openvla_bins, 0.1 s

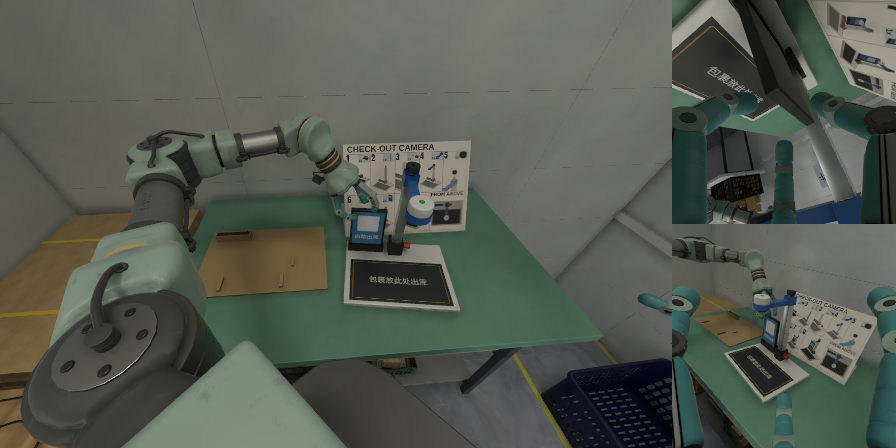R 466 64 307, -70 -53 47, 64 -19 74, 142, tips 0 -82 147, 71 41 147, -71 41 147. L 73 -44 670, 55 63 54, 9 -69 72, 52, tips 0 34 147, 29 -17 146, -30 -17 147. Base. Head 41 41. Camera 599, 0 -75 -66

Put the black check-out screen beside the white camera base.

128 128 128 128 128 128 255 128 128 128 128 128 128 128 128 128 124 127 122 147 118 131 94 128 128 128 128 128 128 128 128 128 128 128 128 128 128
